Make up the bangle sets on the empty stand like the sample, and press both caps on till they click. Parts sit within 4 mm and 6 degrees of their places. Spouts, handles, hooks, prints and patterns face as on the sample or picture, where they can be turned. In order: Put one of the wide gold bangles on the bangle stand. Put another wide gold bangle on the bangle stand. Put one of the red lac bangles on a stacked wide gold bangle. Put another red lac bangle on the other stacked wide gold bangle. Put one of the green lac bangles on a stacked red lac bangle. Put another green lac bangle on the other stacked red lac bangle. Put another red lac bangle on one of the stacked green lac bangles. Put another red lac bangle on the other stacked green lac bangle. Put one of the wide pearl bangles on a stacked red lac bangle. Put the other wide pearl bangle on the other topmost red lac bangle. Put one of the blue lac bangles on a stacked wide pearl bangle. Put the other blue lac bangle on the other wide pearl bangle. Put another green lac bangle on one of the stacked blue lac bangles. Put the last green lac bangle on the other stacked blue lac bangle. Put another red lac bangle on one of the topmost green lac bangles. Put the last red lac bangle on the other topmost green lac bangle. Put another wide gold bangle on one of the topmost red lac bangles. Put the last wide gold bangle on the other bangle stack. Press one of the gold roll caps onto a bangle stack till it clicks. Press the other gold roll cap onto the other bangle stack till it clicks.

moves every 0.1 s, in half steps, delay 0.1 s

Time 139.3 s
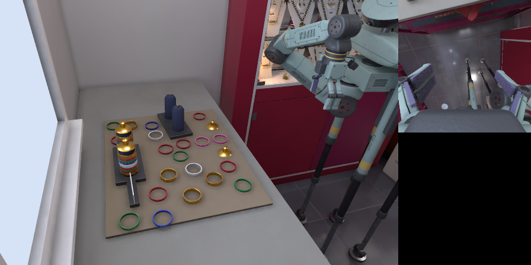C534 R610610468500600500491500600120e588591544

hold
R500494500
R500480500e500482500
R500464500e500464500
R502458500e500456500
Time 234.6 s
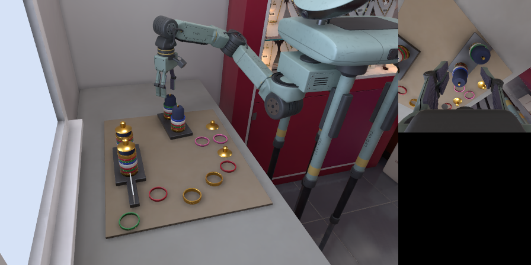C534 R472626509500600501550499586069e542593563

R484492391500506500500
R484494389498506500500
R485494393498506500500
R485492393
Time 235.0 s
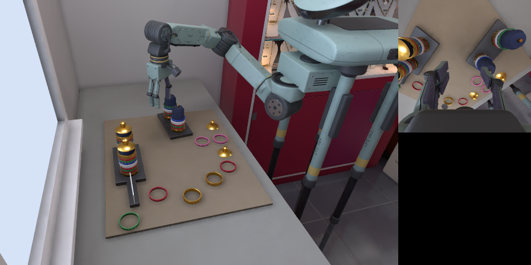C534 R469625486501600500554499584069e530588551

R485492393500504502500
R485492393498506502500e444508424
R484492391498506500500e445512418
R485494393498506500500
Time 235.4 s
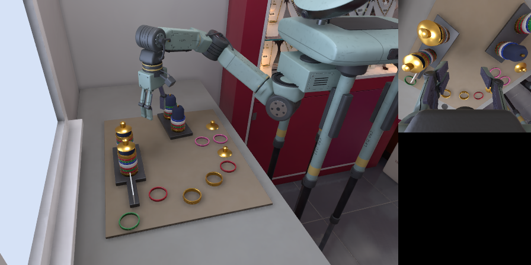C534 R466622462500600500558500582069e519586534

R485496395500506502500
R485498393500504502500
R485500393498504500500
R485504393498506500500
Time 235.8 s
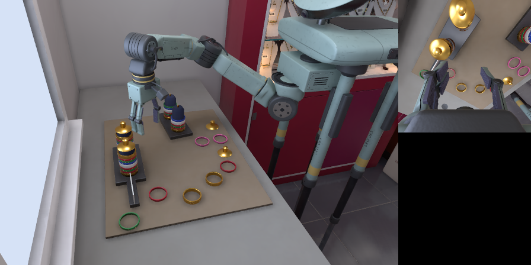C534 R463622441500600501560499580069e510586513

R484520397498506502500
R484536401498504502500
R485546403500504502500
R485550405500506502500
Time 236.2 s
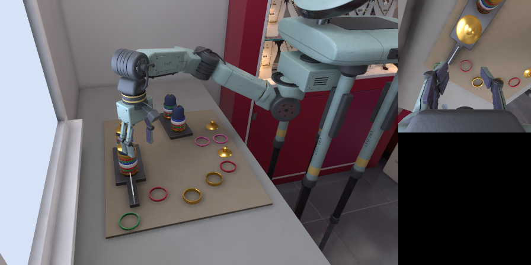C534 R460627416501600500564499577069e507590491

R485552405498506500500
R484552407498504500500
R484554407498504502500
R487560411498506502500
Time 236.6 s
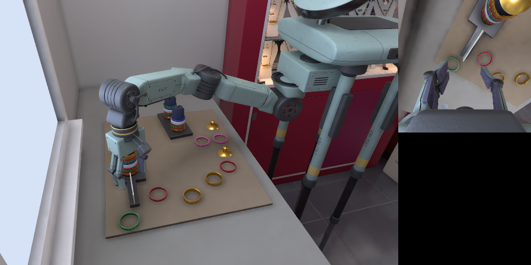C534 R457638395501600500567499574069e508597469

R490578437500506502500
R491590469500504502500
R492578492498504502500
R496550499
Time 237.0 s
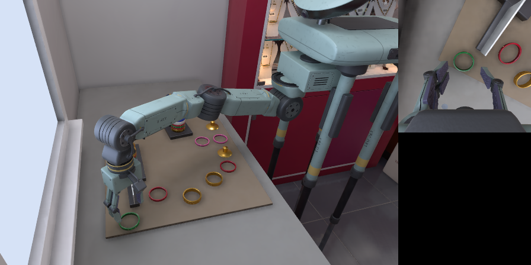C534 R456652383501600501569499572069e512607452

R500524500
hold
R498500502
hold
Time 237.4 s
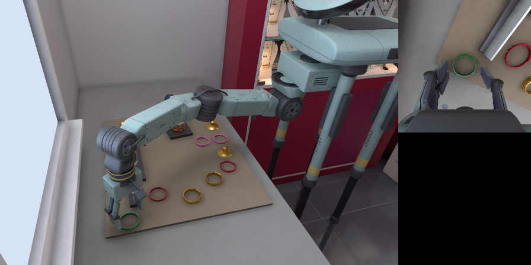C534 R455659383500600500570500571069e509610455

hold
hold
R500520500
R500536500
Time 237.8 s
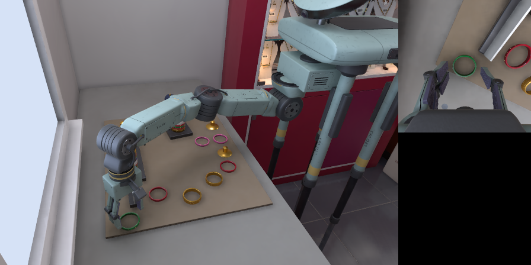C534 R455660383500600500570500571069e509610455

R500532500
R500516500500500500479e498502500
R500508500e500498500
Re500498500
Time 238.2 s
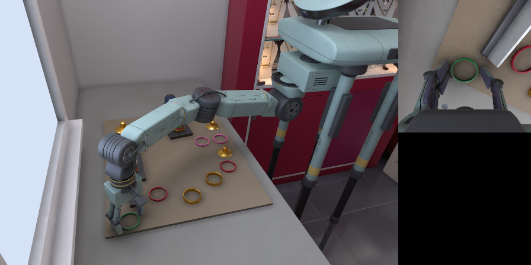C534 R455665383500600500570500571069e508612456

R500502500
hold
hold
hold
